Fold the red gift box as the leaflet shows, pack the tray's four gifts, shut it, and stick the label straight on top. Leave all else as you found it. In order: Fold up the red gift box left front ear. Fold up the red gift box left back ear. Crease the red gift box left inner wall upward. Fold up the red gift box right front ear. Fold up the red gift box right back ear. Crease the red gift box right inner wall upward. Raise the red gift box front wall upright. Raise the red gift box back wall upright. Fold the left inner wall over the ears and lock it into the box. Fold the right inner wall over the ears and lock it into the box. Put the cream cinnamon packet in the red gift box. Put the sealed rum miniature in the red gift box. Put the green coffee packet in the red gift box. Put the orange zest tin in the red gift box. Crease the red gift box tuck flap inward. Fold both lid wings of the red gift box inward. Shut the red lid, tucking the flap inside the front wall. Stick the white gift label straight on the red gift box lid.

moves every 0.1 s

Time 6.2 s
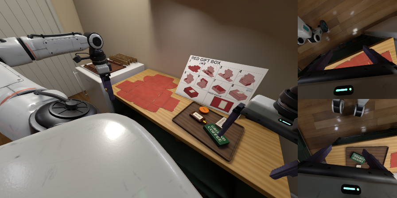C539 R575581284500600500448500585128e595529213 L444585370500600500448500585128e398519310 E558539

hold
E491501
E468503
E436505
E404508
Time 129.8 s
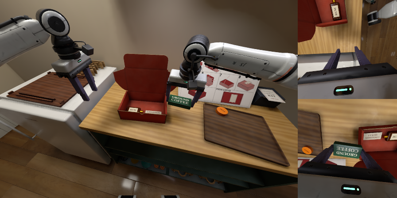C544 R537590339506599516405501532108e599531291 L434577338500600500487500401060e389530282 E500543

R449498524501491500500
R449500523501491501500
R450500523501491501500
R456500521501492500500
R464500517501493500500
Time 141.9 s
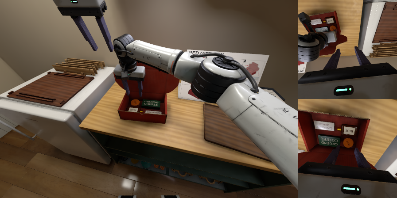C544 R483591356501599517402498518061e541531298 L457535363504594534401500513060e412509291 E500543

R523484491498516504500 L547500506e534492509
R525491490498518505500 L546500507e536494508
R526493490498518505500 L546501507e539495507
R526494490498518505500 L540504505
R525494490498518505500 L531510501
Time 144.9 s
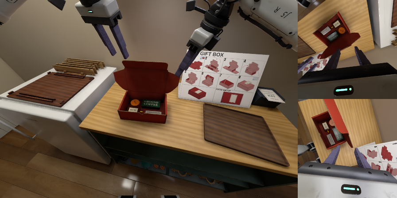C544 R538555353477594524566497575061e601522289 L470540360519594529416500555060e412513292 E500543

R493512518499510503500 L476505509500518500500
R493518513500506502500 L476506508500518500500
R496510506 L477506508500518500500
L482514509500517501500
L490528511500514501500
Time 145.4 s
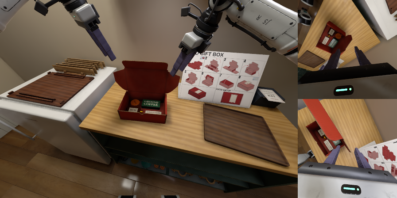C544 R535560359477594525574500568061e599524291 L459543364527594521437501578060e409517292 E500543

L498536512500509500500
L505535509
L507525505
L504513502
L501504501
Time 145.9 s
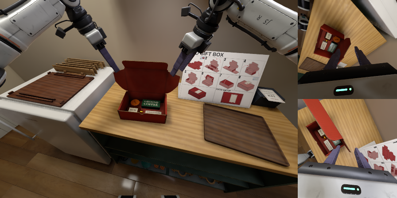C544 R536560359476594525574500568061e599524291 L459559368529594518446501584060e409525294 E500543

hold
hold
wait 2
R498508502 L502508501e498501499
R496516503 L505516502
R495520504 L505520503
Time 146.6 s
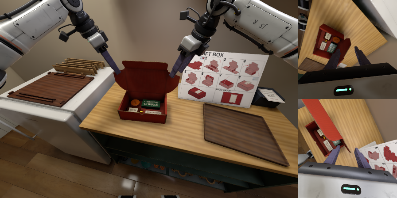C544 R535563360477594525574500568061e599526291 L460563369529594518446501584060e409526294 E500543

R495518505 L505518503
R497510503 L503511502
hold
hold
hold
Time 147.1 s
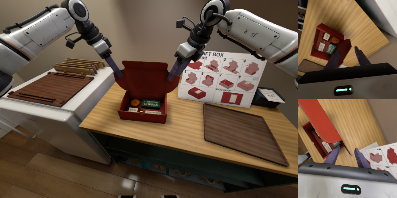C544 R533568361476594525573500568061e598528292 L462568370529594518446501584060e409529295 E500543

R500501497500501500460 L500500497500499500460
R499500494500502500460 L500500494500497500460
R498500492500505500460 L500500491500495500460
R496500491500508500500 L501500490500492500500
R494500490500511500460 L503500488500489500460
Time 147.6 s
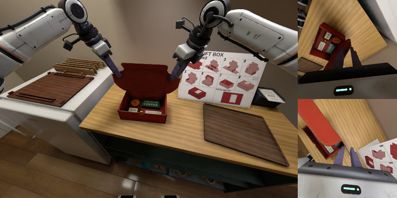C544 R532568357479594528580500560022e599528291 L462568366527594521437500578021e405530293 E500543

R493500489500513500490 L505500487500487500475
R490500490500515500490 L508500488500485500500
R489499492499517500490 L509500490500483500500
R490500494499518500479e488490504 L507500494499482500500e500494500
R493500497498519500500 L505500496498481500500
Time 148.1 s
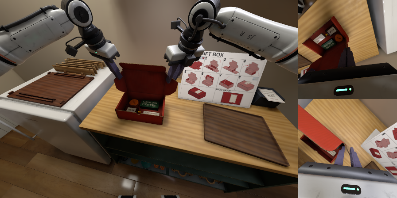C544 R528568353489594532594500534015e597525292 L465568361518594528417499555002e402529291 E500543

R492500498498519500500 L506500496497482501500
R494500499498519500500 L506500497497482501500
R497500499498519499500 L503501498497481500500
R497500500498519500500 L503501498497481500500
R496500500497519500500 L503501498497481501500
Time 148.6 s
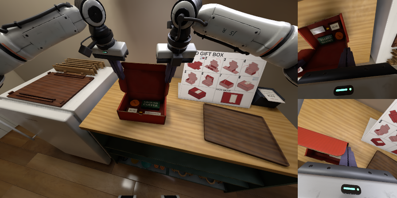C544 R524568352500595530600500499002e588522295 L469568359507595529403500524002e408526294 E500543

R495501499498518500500 L504501498497482501500
R495503494503513500500 L502504494502486499500
R496505489509508500500 L500506489508491498500e484503493
R496508486512504499500 L499509485512496498500e475505488
R497511485513501498500 L498512484513499498500
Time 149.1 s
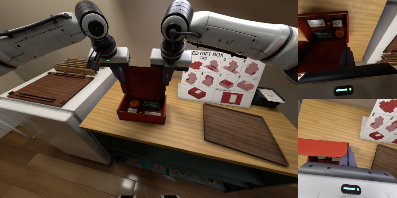C543 R522569348508590544598501480002e587521295 L469569355504589545400501506002e403526292 E500543

R498514484513500499500 L498514484513500498500
R498516485513500499500 L498517485512500499500
R498519486513500498500 L498519486513500499500
R498521487514499498500 L498521487513500498500
R499522489513499498500 L498521489513500499500
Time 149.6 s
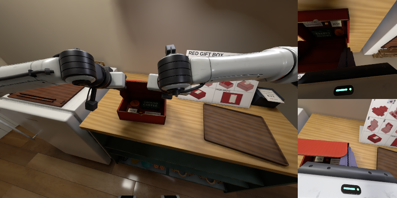C543 R521575340511570571598504481002e589523295 L468575347507570571400504506002e391534285 E500543

R499521491511499499500 L499520491511500499500
R499516495505500500500 L500515495505501500500
hold
L501506501
hold
L501506501497500500540
